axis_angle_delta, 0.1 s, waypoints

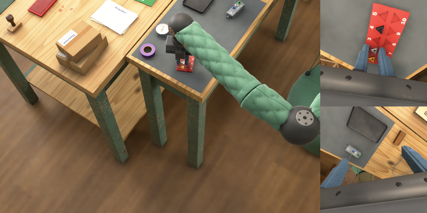R 669 -314 268, 0 0 -100, 0 -100 0, 110. L 850 17 19, 0 1 -100, -94 35 0, 19. Camera 1009 906 1361, -3 -47 -88, -98 18 -7

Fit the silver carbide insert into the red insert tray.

right position: 0.0 -0.1 0.0; rotation: -0.61 -0.79 -0.09 0.1
left position: 0.0 -0.1 0.6; rotation: -0.14 0.99 -0.09 0.4
